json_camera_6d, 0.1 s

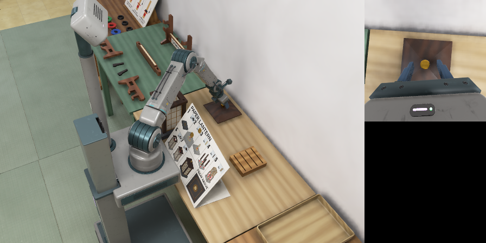R 240 -107 2038, 33 41 85, 60 60 -52, 60. Base. Camera 1498, 2 -67 -74
{"arm": {"position": [0.240, -0.107, 2.038], "rotation": [0.727, -0.685, 0.048, 0.603, 0.604, -0.521], "gripper": 0.060}, "base": [0.000, 0.000, 0.000]}

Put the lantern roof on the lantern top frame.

{"arm": {"position": [0.241, -0.102, 2.046], "rotation": [0.726, -0.686, 0.045, 0.603, 0.605, -0.520], "gripper": 0.060}, "base": [0.000, 0.000, 0.000]}
